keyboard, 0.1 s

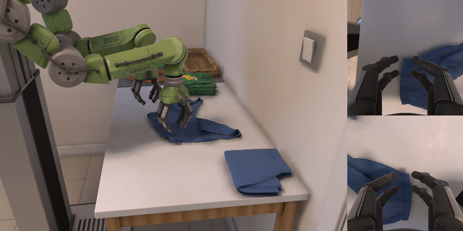R -3 479 874, 1 100 0, -90 1 -44, 28, tips 19 -22 146, 18 22 146, -18 22 147, -18 -22 146. L -115 479 1098, 0 100 1, 90 0 43, 28, tips 19 22 147, 18 -22 147, -18 -22 147, -18 22 147. Base. Camera 1336, -1 45 89, 100 1 0

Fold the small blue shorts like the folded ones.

R> f5 L> d1 f5 w1 x1
